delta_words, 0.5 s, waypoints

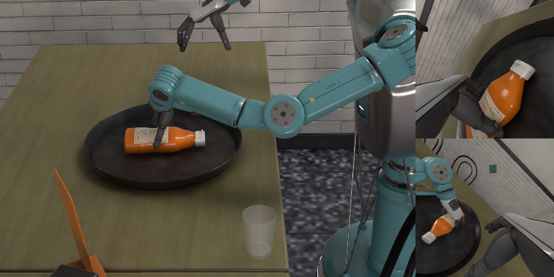R -27 695 1671, 0 100 0, -100 0 3, 96, tips 15 -12 123, 21 106 124, 4 106 125. L -155 883 1547, -27 96 0, 1 0 -100, 80, tips 15 -3 127, 21 -95 127, 4 -101 125. Camera 1681, -1 50 86, 100 3 0

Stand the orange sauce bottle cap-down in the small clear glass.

R right 0 L left 2 down 14 away 1 tipaway 0 open 12t500511498i500494499m500501499
